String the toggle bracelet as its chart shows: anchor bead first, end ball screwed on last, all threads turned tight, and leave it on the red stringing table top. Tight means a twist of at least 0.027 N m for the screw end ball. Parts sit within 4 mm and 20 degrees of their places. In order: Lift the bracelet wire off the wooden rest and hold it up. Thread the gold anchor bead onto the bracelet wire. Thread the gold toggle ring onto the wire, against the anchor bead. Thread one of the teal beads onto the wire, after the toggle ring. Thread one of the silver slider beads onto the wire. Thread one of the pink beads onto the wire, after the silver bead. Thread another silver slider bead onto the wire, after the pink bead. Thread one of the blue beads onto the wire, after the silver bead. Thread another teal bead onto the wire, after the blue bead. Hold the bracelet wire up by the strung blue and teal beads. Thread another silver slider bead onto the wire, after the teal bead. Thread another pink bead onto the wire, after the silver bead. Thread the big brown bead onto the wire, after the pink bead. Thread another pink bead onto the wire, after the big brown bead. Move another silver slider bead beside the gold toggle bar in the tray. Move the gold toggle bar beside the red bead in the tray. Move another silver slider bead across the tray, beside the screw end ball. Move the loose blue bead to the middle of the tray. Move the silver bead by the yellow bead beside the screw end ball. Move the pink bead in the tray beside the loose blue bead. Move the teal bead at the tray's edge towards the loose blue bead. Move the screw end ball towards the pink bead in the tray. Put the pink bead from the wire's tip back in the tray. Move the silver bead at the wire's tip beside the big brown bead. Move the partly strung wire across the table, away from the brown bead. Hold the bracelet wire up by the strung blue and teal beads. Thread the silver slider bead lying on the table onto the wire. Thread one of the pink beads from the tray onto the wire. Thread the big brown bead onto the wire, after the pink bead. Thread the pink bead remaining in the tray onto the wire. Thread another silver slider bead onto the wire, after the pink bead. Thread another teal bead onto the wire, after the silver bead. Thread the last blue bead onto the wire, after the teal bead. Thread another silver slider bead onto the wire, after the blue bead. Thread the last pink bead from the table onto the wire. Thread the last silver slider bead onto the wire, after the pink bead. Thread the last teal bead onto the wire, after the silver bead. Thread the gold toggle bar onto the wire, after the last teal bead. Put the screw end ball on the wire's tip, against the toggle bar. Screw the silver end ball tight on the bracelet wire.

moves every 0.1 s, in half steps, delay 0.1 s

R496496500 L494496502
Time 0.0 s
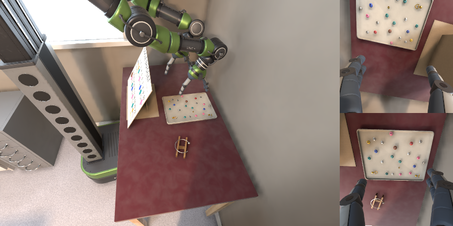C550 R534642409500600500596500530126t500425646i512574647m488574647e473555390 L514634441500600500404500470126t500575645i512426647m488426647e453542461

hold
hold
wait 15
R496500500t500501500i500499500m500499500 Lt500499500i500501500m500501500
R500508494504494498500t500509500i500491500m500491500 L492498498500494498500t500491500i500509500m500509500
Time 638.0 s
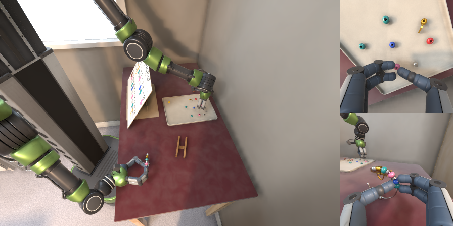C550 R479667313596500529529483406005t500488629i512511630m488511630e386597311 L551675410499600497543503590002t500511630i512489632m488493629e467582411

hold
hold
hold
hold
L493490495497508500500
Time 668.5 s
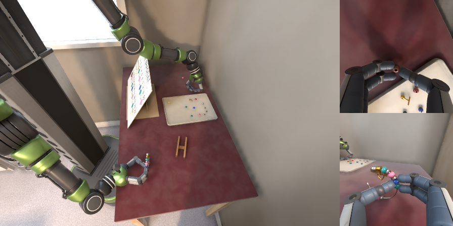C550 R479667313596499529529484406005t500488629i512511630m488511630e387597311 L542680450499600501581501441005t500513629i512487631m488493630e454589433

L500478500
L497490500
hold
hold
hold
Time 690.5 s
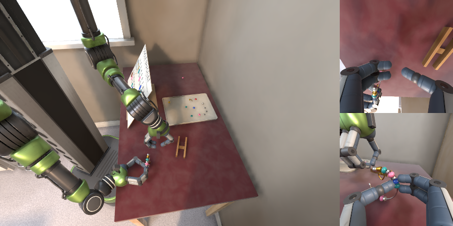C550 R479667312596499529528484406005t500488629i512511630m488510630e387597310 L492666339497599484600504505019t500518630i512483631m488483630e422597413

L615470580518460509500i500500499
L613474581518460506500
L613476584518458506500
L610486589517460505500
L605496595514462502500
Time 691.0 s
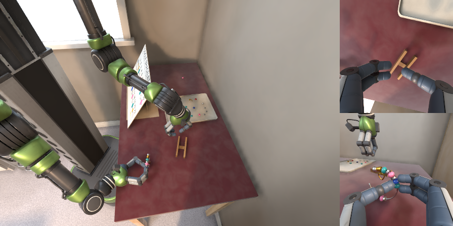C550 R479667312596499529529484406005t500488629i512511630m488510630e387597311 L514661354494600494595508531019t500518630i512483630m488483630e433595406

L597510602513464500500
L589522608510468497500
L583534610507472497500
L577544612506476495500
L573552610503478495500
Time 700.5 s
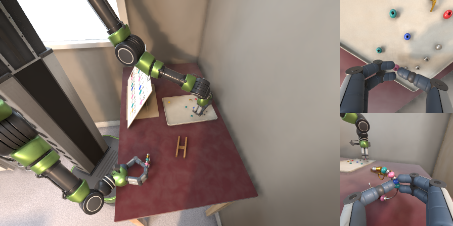C550 R479667313596499529528484406005t500488629i512511630m488511630e386597311 L548675397498600498574503567002t500510629i512488631m488493630e458587408

hold
hold
hold
hold
hold
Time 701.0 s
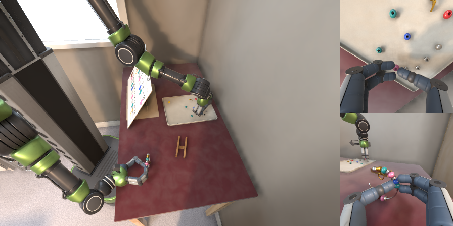C550 R479667313596499529528484406005t500488629i512511630m488511630e386597311 L548675397498600498574503567002t500510629i512488631m488493630e458587408

hold
hold
hold
hold
hold
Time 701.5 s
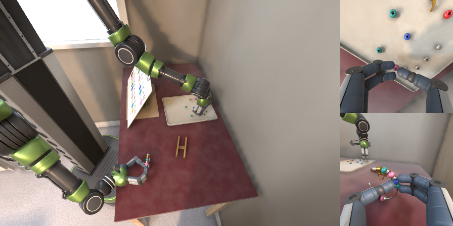C550 R479667313596499529528484406005t500488629i512511630m488511630e386597311 L548675397498600498574503567002t500510629i512488631m488493630e458587408

hold
hold
hold
hold
hold
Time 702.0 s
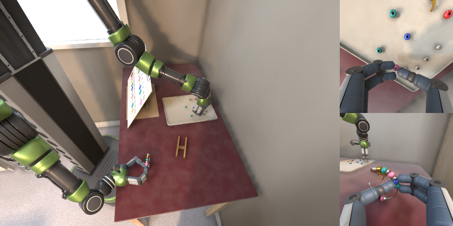C550 R479667313596499529528484406005t500488629i512511630m488511630e386597311 L548675397498600498574503567002t500510629i512488631m488493630e458587408

hold
hold
hold
hold
hold
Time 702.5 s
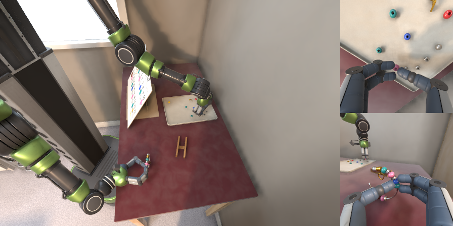C550 R479667313596499529528484406005t500488629i512511630m488511630e386597311 L548675397498600498574503567002t500510629i512488631m488493630e458587408

hold
hold
hold
hold
hold
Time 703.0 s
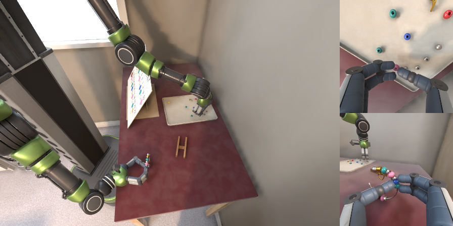C550 R479667313596499529528484406005t500488629i512511630m488511630e386597311 L548675397498600498574503567002t500510629i512488631m488493630e458587408

hold
hold
hold
hold
hold
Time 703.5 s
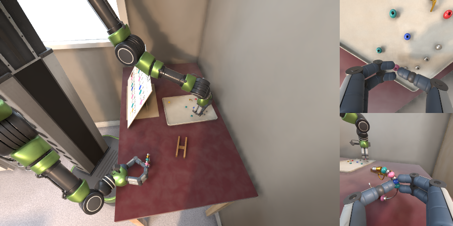C550 R479667313596499529528484406005t500488629i512511630m488511630e386597311 L548675397498600498574503567002t500510629i512488631m488493630e458587408

hold
hold
hold
hold
hold
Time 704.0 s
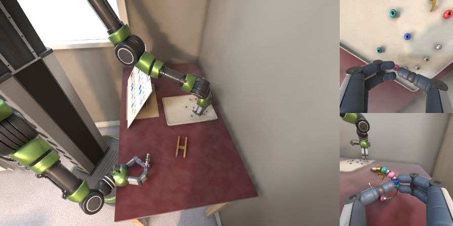C550 R479667313596499529528484406005t500488629i512511630m488511630e386597311 L548675397498600498574503567002t500510629i512488631m488493630e458587408

hold
hold
hold
hold
hold
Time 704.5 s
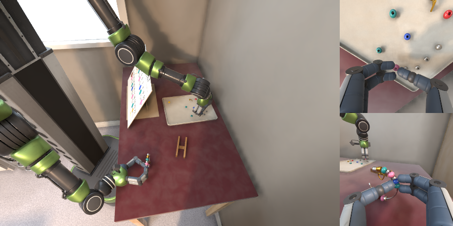C550 R479667313596499529528484406005t500488629i512511630m488511630e386597311 L548675397498600498574503567002t500510629i512488631m488493630e458587408

hold
hold
hold
hold
hold
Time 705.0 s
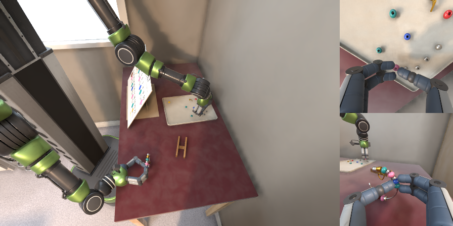C550 R479667313596499529528484406005t500488629i512511630m488511630e386597311 L548675397498600498574503567002t500510629i512488631m488493630e458587408

hold
hold
hold
hold
hold
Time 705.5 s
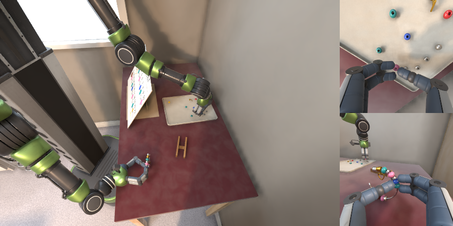C550 R479667313596499529528484406005t500488629i512511630m488511630e386597311 L548675397498600498574503567002t500510629i512488631m488493630e458587408

hold
hold
hold
hold
hold
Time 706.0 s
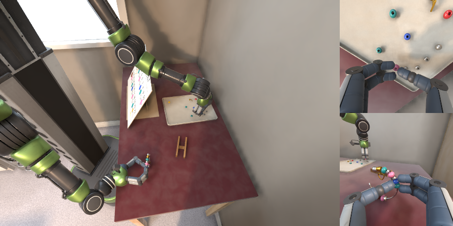C550 R479667313596499529528484406005t500488629i512511630m488511630e386597311 L548675397498600498574503567002t500510629i512488631m488493630e458587408

hold
hold
hold
hold
hold
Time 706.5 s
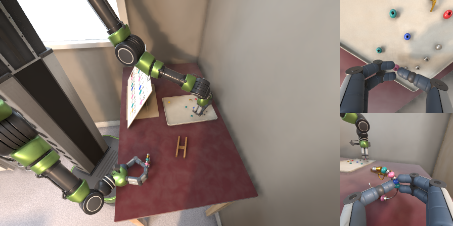C550 R479667313596499529528484406005t500488629i512511630m488511630e386597311 L548675397498600498574503567002t500510629i512488631m488493630e458587408

Rt500504498m500497499
hold
hold
hold
hold
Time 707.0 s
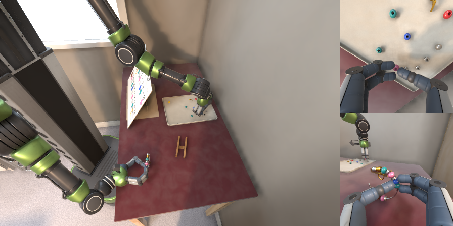C550 R479667313596499529528484406005t500489628i512511630m488510631e386597311 L548675397498600498574503567002t500510629i512488631m488493630e458587408

hold
hold
hold
hold
hold
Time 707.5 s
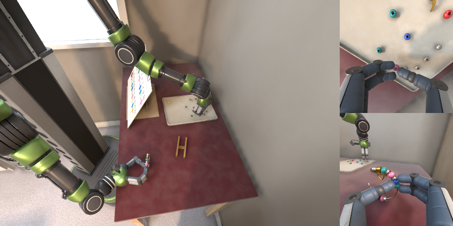C550 R479667313596499529528484406005t500489628i512511630m488511631e386597311 L548675397498600498574503567002t500510629i512488631m488493630e458587408

L493488495500508503500
L486476486501516507500
L468458464499528508500
L450444440498536510500
L435436419495540509500
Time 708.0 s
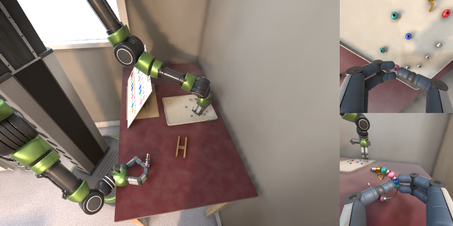C550 R479667313596499529529484406005t500489628i512511630m488511631e386597311 L546673396495600498578505562002t500510629i512488631m488493630e456588408

L423438408493540508500
L417444400492540506500
L413452398490540503500
L410460398488538502500
L409468399487538500500
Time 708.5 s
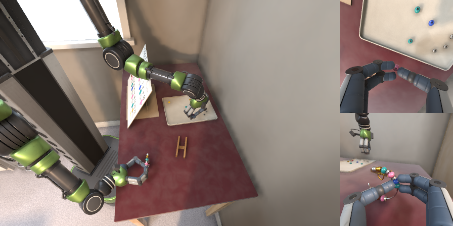C550 R479667313596499529528484406005t500489628i512511630m488511631e387597311 L533662379490599497591510540002t500510629i512488631m488493630e444593408

L404476400488538497500
L400484401486538496500
L397492403486538496500
L394498406485538494500
L393504409485538494500
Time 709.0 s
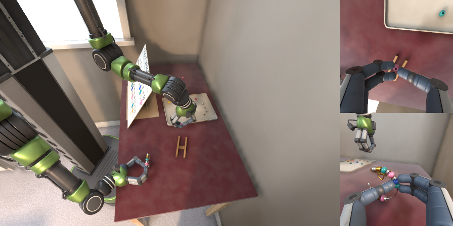C550 R479667313596499529528484406005t500489628i512511630m488511631e387597311 L515657359491599491598510515002t500510629i512488631m488493630e431596410

L392510410484540493500
L391516415482542491500
L391522421481542489500
L397526429480544488500
L407528439480544485500
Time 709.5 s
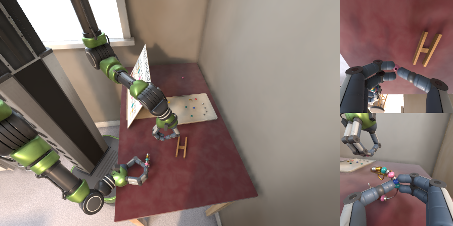C550 R479667313596499529528484405005t500489628i512511630m488511631e387597310 L495659342493598484599505488003t500510629i512488631m488493630e421598415

L422528450480544485500
L437526463480542485500
L457520475483536488500
L476514486486528488500
hold
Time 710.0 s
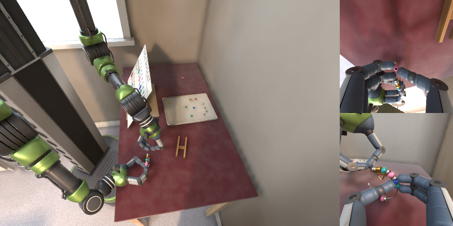C550 R479667313596499529528484406005t500489628i512511630m488511631e387597310 L480665332496597474592493461003t500510629i512488631m488493630e415598421

hold
L497500500
hold
hold
hold
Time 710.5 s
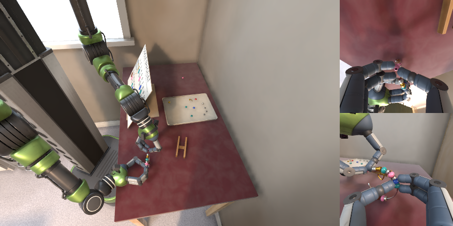C550 R479667313596499529528484406005t500489628i512511630m488511631e387597310 L479665331497596471588488455003t500510629i512488631m488493630e414598423

hold
hold
hold
hold
hold
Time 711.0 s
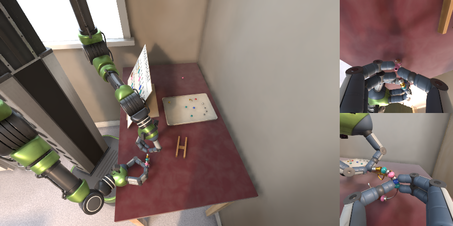C550 R479667313596499529528484406005t500489628i512511630m488511631e387597310 L479665331497596471588488455003t500510629i512488631m488493630e414598423

hold
hold
hold
hold
hold
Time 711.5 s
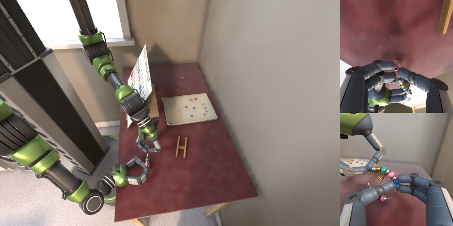C550 R479667313596499529528484406005t500489628i512511630m488511631e387597310 L479665331497596471588488455003t500510629i512488631m488493630e414598423

hold
hold
Lt500497499i500505498
hold
hold
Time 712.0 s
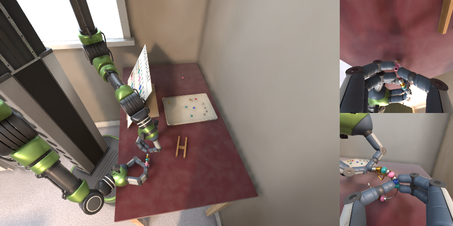C550 R479667313596499529528484406005t500489628i512511630m488511631e387597310 L479665331497596471588488455003t500510629i512488631m488493630e414598423

hold
hold
hold
hold
hold
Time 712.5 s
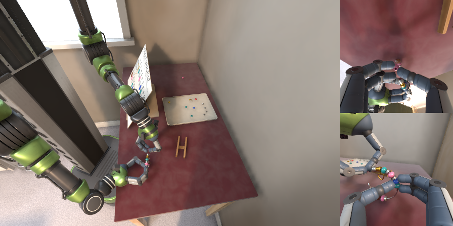C550 R479667313596499529528484406005t500489628i512511630m488511631e387597310 L479665331497596471588488455002t500510629i512488631m488493630e414598423

hold
hold
hold
hold
hold
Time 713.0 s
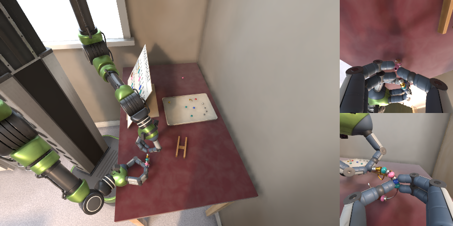C550 R479667313596499529528484406005t500489628i512511630m488511631e387597310 L479665331497596471588488455002t500510629i512488631m488493630e414598423

hold
hold
hold
hold
hold
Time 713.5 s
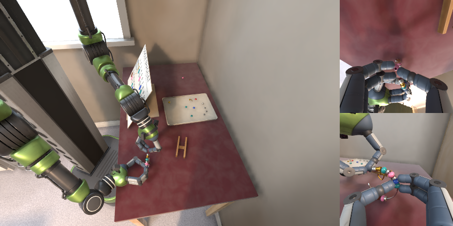C550 R479667313596499529528484406005t500489628i512511630m488511631e387597310 L479665331497596471588488455002t500510629i512488631m488493630e414598423

hold
hold
hold
hold
hold
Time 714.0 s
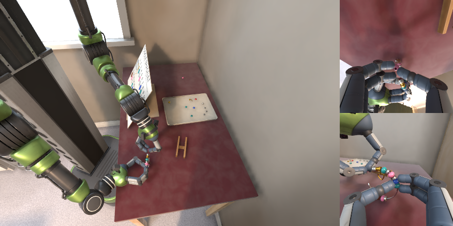C550 R479667313596499529528484406005t500489628i512511630m488511631e387597310 L479665331497596471588488455002t500510629i512488631m488493630e414598423

hold
hold
Rt500503499m500496498
hold
hold
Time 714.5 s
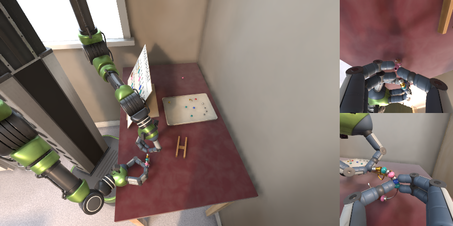C550 R479667313596499529528484406005t500489628i512511630m488511631e387597310 L479665331497596471588488455002t500510629i512488631m488493630e414598423

hold
hold
hold
hold
hold
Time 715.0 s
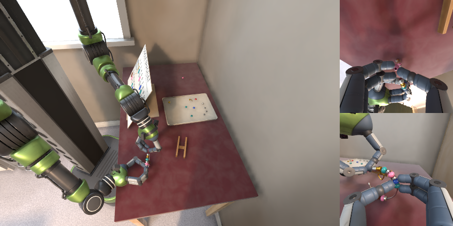C550 R479667313596499529528484406005t500488629i512511630m488510631e387597310 L479665331497596471588488455002t500510629i512488631m488493630e414598423

hold
hold
hold
hold
hold
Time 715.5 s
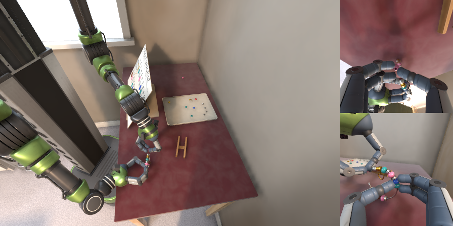C550 R479667313596499529528484406005t500488629i512511630m488510631e387597310 L479665331497596471588488455002t500510629i512488631m488493630e414598423

Lt500499500i500506496
hold
hold
hold
hold
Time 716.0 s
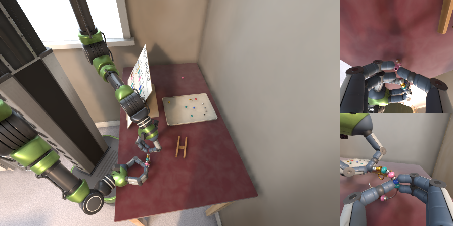C550 R479667313596499529528484406005t500488629i512511630m488510631e387597310 L479665331497596471588488455003t500510630i512488631m488493630e414598423

hold
hold
hold
hold
hold
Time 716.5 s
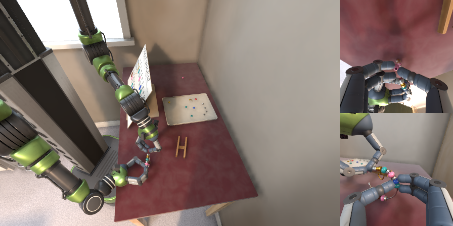C550 R479667313596499529528484406005t500488629i512511630m488510631e387597310 L479665331497596471588488455003t500511630i512488631m488493630e414598423

hold
hold
hold
hold
hold
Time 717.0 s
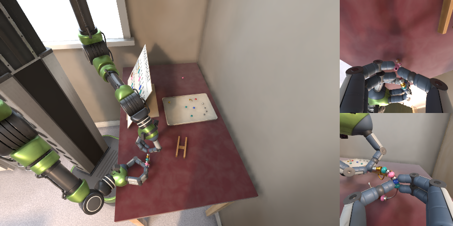C550 R479667313596499529528484406005t500488629i512511630m488510631e387597310 L479665331497596471588488455003t500511630i512488631m488493630e414598423

hold
hold
hold
hold
hold
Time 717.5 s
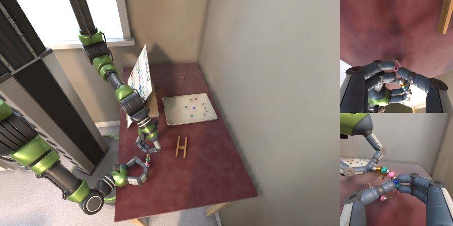C550 R479667313596499529528484406005t500488629i512511630m488510631e387597310 L479665331497596471588488455003t500511630i512488631m488493630e414598423

hold
hold
hold
hold
hold
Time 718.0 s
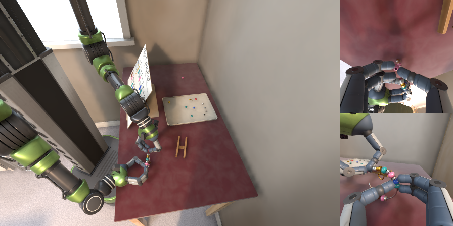C550 R479667313596499529528484406005t500488629i512511630m488510631e387597310 L479665331497596471588488455003t500511630i512488631m488493630e414598423

hold
hold
Lt500497498i500505497
hold
hold
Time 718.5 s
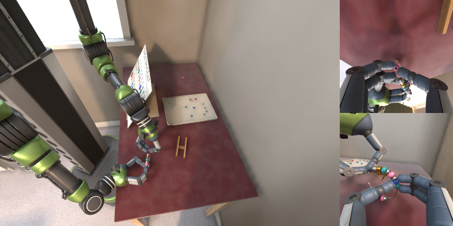C550 R479667313596499529528484406005t500488629i512511630m488510631e387597310 L479665331497596471588488455003t500510630i512488631m488493630e414598423

hold
hold
hold
hold
hold
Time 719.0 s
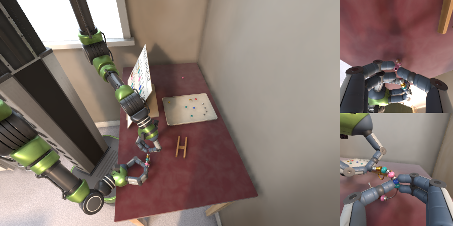C550 R479667313596499529528484406005t500488629i512511630m488510631e387597310 L479665331497596471588488455002t500510629i512488631m488493630e414598423

hold
hold
L496512498
L495522494
L495530491
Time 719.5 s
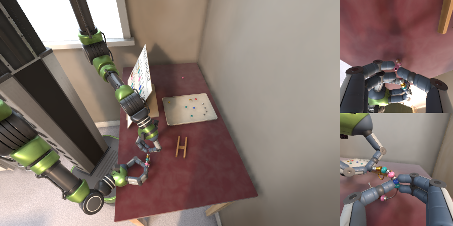C550 R479667313596499529528484406005t500488629i512511630m488510631e387597310 L479666331497596471588488455002t500510629i512488631m488493630e414598423

L495528491
L497522493
L496516495
L499512498
L499508498
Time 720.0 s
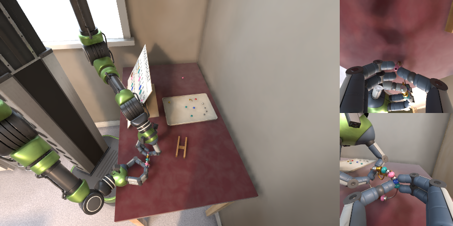C550 R479667312596499529528484406005t500488629i512511630m488510631e387597310 L478671329497596471588489455002t500510629i512488631m488493630e415598421

L499508498
hold
hold
hold
hold
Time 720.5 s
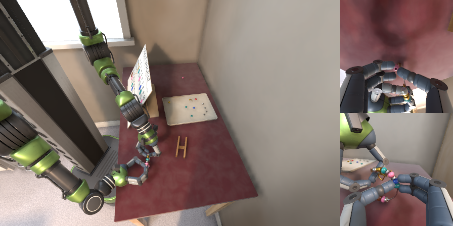C550 R479667313596499529528484406005t500488629i512510630m488510631e387597310 L478672328497596471588488455002t500510629i512488631m488493630e416598421

hold
hold
hold
hold
hold
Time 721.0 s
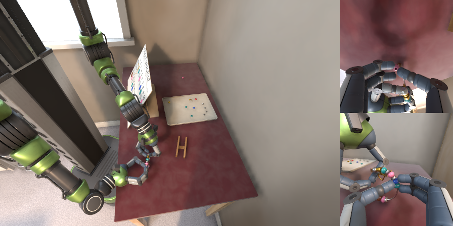C550 R479667313596499529528484406005t500488629i512510630m488510631e387597310 L478672328497596471588488455002t500510629i512488631m488493630e416598421

hold
hold
hold
L498500501
hold
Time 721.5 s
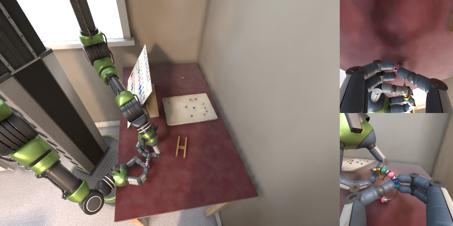C550 R479667313596499529528484406005t500488629i512510630m488510631e387597310 L478672328497596471588488455002t500510629i512488631m488493630e416598421

hold
hold
hold
hold
hold
